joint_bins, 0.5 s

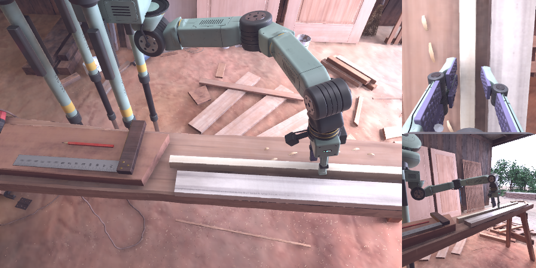R joints 9 103 87 68 97 94 104, 751 -427 56, 30 0 -95, 1 -100 0, 34. Torso joints 558. Camera 455 -812 646, -5 61 -79, 100 7 0

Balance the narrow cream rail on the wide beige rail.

127 123 132 130 131 122 127 72 128
